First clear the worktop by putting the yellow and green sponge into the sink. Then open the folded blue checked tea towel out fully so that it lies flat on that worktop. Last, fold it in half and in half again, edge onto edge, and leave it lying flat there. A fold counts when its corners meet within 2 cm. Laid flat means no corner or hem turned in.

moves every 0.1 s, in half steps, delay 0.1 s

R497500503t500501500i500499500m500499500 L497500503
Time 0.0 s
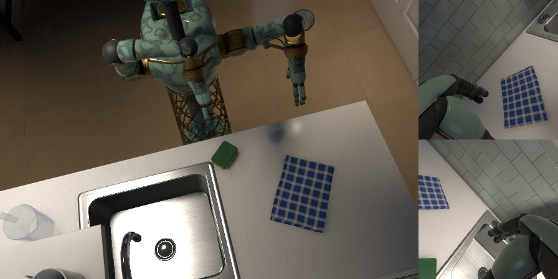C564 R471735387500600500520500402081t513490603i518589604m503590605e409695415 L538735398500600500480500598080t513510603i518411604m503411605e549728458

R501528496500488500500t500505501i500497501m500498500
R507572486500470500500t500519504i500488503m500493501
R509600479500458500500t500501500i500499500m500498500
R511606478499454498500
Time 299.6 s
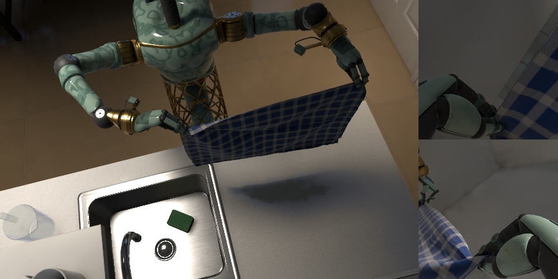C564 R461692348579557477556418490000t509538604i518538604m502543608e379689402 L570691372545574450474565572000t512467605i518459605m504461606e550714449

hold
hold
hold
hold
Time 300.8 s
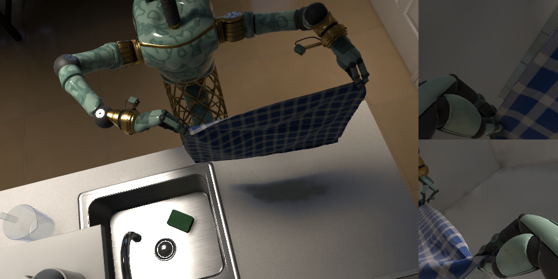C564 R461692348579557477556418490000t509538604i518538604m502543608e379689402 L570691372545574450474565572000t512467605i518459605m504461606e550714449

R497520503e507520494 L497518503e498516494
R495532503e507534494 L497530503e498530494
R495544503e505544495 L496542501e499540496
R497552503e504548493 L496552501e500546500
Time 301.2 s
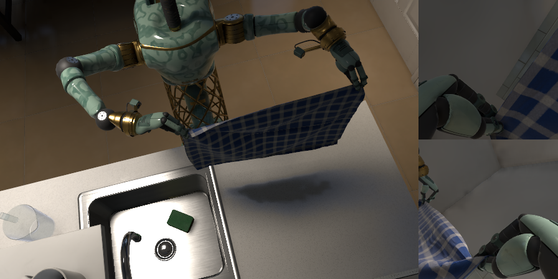C564 R461696348579557477556418490000t509538604i518538604m502543608e379693401 L570695372545574450474565572000t512467605i518459605m504461606e550718449

R497550503e504548493 L497550503e500546500
R497546503e504546493 L497546505e499544496
R497542503e507542494 L497540505e498542494
R495538505e507540496 L497538503e498538494
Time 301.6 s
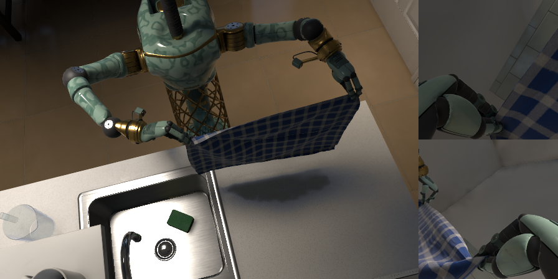C564 R461708348579557477556418490000t509538604i518538604m502543608e379704401 L570707372545574450474565572000t512467605i518459605m504461606e551729450

R495540505e507542496 L496540501e498538494
R497542503e507544494 L497540503e498540492
R497540503e507542494 L497540503e498540492
R497538503e507540494 L497538503e498540494
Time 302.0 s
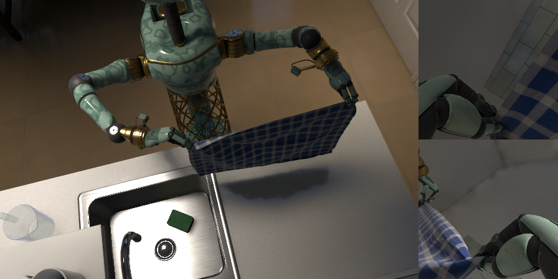C564 R461717348579557477556418490000t509538604i518538604m502543608e379713401 L570716372545574450474565572000t512467605i518459605m504461606e551738450

R497536503e507538496 L497534503e498536492
R497526503e512534497 L497524503e496530486
R497512503e510520497 L497510503
hold
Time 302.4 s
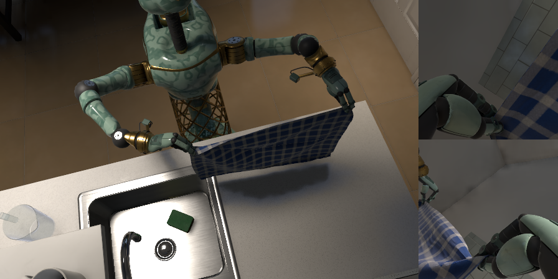C564 R461724348579557477556418490000t509538604i518538604m502543608e379721401 L570723372545574450474565572000t512467605i518459605m504461606e550746449

R495500503 L497500503
hold
hold
hold
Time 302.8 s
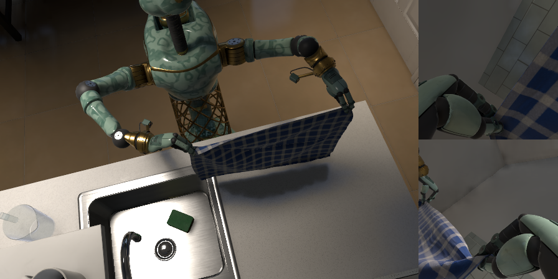C564 R461725348579557477556418490000t509538604i518538604m502543608e379722402 L570724373545574450474565572000t512467605i518459605m504461606e550747449

hold
hold
R501500498 L504502491
R508500490 L511504478
R512502482 L514506474
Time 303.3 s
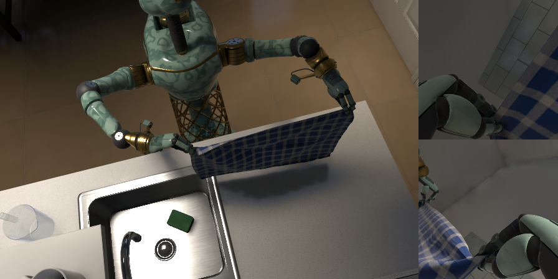C564 R462725348579557477556418490000t509538604i518538604m502543608e380722401 L571724371545574450474565572000t512467605i518459605m504461606e550747448

R513506478 L514508474
R511512478 L512512476
R510516483 L509516481
R504522491 L503520489
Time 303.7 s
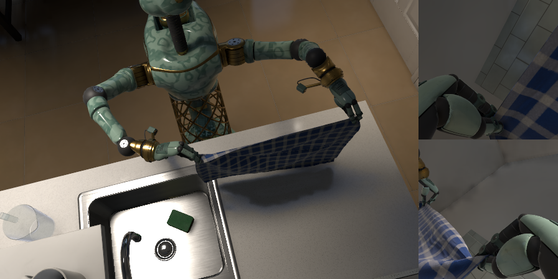C564 R466727342579557477557418490000t509538604i518538604m502543608e386724396 L575727364545574450474565572000t512467605i518459605m504461606e549747444

R499526496 L499524498502500499500
R496528507501498504500 L496526507507500502500
R493528519502498508500 L494526516510500506500
R489530536503498510500 L491530536512500507500
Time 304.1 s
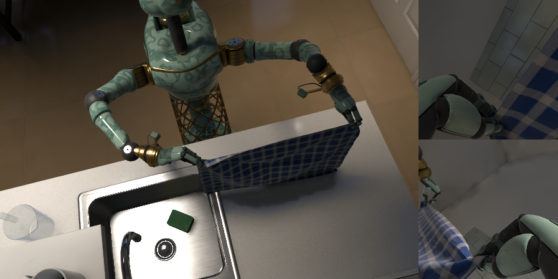C564 R466732342578559478558419490000t509538604i518538604m502543608e385725395 L575732364544576452473562574000t512467605i518459605m504461606e550748445

R487534553505496509500 L487532553514500507500
R484540566505496509500 L484538564514500507500
R482548571503496510500 L483548569513500509500
R482558571503496512500 L484558571513500509500
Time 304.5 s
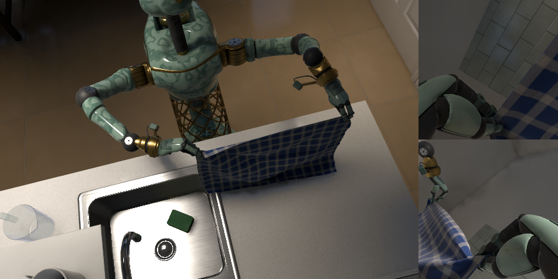C564 R463741353574565481564424489000t509538604i518538604m502543608e378725399 L573741376540583460470553579000t512467605i518459605m504461606e551751453

R484568571505496511500 L483568569515500509500
R484574566505496509500 L486574564515502509500
R485578562503496510500 L487576561515502509500
R487578559503496512500 L487578561515500509500
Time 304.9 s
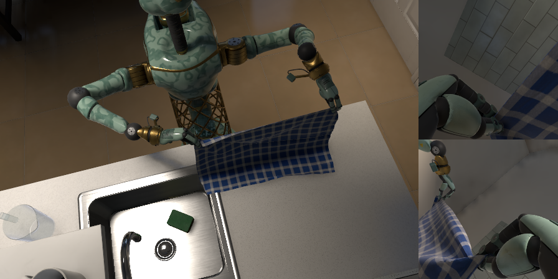C564 R460756369569570484569429489000t509538604i518538604m502543608e368731402 L570756391534588468468543584000t512467605i518459605m504461606e551756469

R487578559505496511500 L487578559515500509500e478510564
R487574559505496511500 L486576557514500507500
R486570557505496509500 L486570556514500507500
R489564553505496509500 L489562551515500509500
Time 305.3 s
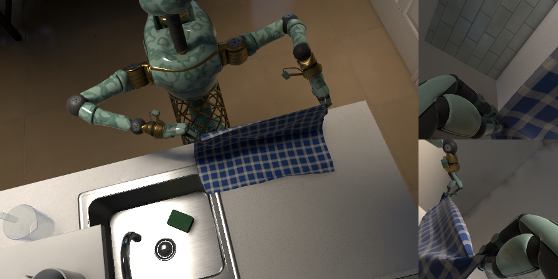C564 R457773381564576488575435488000t509538604i518538604m502543608e361743403 L567774404530593478466532588000t512467605i518459605m504461606e545760484

R491556546503496512500 L491554544515500509500
R494544533503496512500 L494544533515500509500
R497532519505498509500 L497532519514500507500
R500522500503502505500 L499522496518500504500
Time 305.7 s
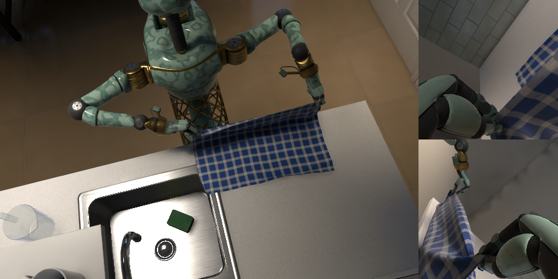C564 R456785390558581491580441489000t509538604i518538604m502543608e359751403 L565785412524596488464520591000t512467605i518459605m504461606e541761492

R503516481500506500500 L502514475518502499500
R507512455499508498500 L508508450520502497500
R510510437499508498500 L511506433520502497500
R512514429499510496500 L513512424520502499500
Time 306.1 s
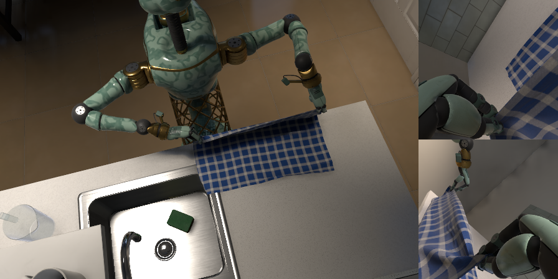C564 R457788383558581489579441484000t509538604i518538604m502543608e361754401 L567788405524597502465507593000t512467605i518459605m504461606e546759482

R514518428499510496500 L513520424520502497500
R511526433499510498500 L511526431518502497500
R509532442497510497500 L507532440518502497500
R506538451497510497500 L507538448517502495500
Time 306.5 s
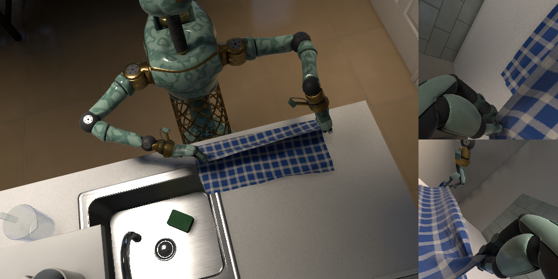C564 R461793367558580485577440479000t509538604i518538604m502543608e366758395 L570793389525595517466492594000t512467605i518459605m504461606e552757461

R504538460499510498500 L506538459517502495500
R503524479499506498500 L503524479
R499508496 L498506494502500499500
hold
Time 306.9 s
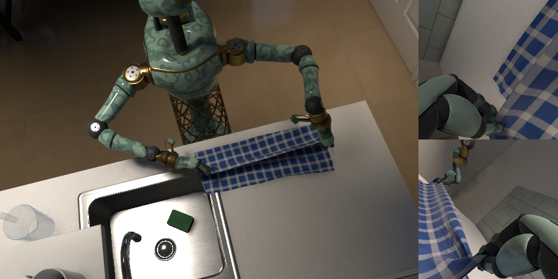C564 R462800359559579481575438475000t509538604i518538604m502543608e370765392 L572800381527593527467483593000t512467605i518459605m504461606e551758447

hold
hold
hold
R500500500
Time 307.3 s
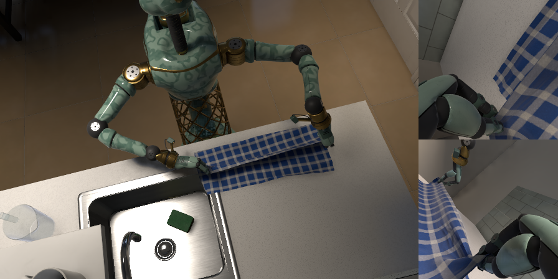C564 R462800360559579481575438476000t509538604i518538604m502543608e370766393 L572800381527593526467483593000t512467605i518459605m504461606e551758447

R500500500 L498500499
hold
R499498502 L499498502
hold
